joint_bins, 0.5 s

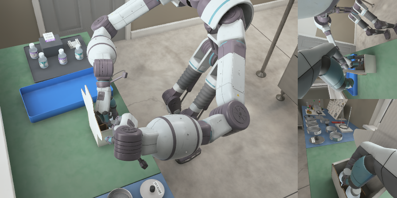R joints 78 18 -67 100 52 -62 37, 652 218 97, -21 27 -94, 76 65 2, 10, tips 22 36 153, 23 79 155, 9 56 79. L joints 85 54 -37 69 122 -110 -131, 736 418 301, 34 -55 -76, 80 60 -7, 20, tips 22 -30 153, 23 -86 155, 9 -54 93. Torso joints 466. Base. Camera 1002 1073 1234, -36 -58 -73, -87 48 5

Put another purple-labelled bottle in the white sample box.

128 128 128 127 128 129 128 34 127 120 129 127 136 129 128 128 128 128 128 128 128 128 128 128 43 128 128 128 128 128 128 128 128 128 128 128 128 128
